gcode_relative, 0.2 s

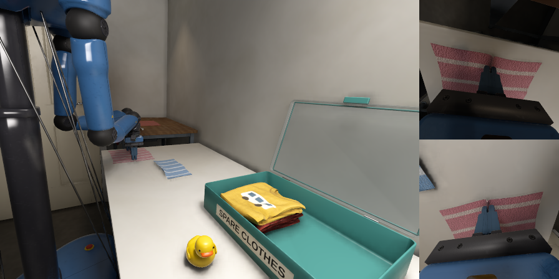R 323 64 797, 1 0 -100, -98 19 -1, 3. L 359 250 798, 1 0 -100, 98 -19 1, 2. Base. Camera -80 -999 1169, 66 72 -22, 75 -66 6

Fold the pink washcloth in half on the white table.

T1 G91 G1 X0.1 Y0.3 Z15.3 A0.0 B-1.3 C0.0 S5.6
T2 G91 G1 X-0.6 Y0.5 Z15.6 A-0.5 B-1.2 C-0.5 S3.9
